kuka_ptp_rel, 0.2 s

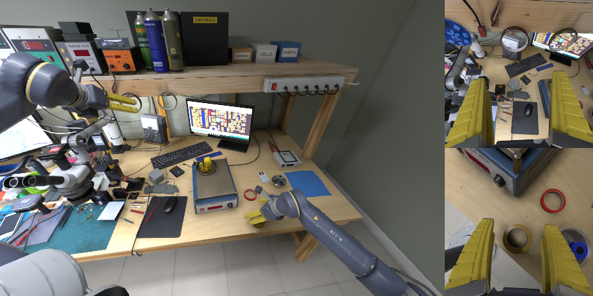R joints 39 23 -60 106 -158 84 -25, 547 22 65, 24 50 -83, 90 -44 0, 89. L joints 142 94 -111 133 -149 105 -147, 469 561 515, 74 29 -61, 46 -88 15, 110. Camera 102 29 740, 76 27 -59, 34 -94 0

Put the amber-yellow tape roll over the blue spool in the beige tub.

R: PTP_REL {A1 -1.41, A2 -0.05, A3 -0.03, A4 -1.82, A5 0.21, A6 -2.38, A7 -0.78}
R: GRIP(89.1)
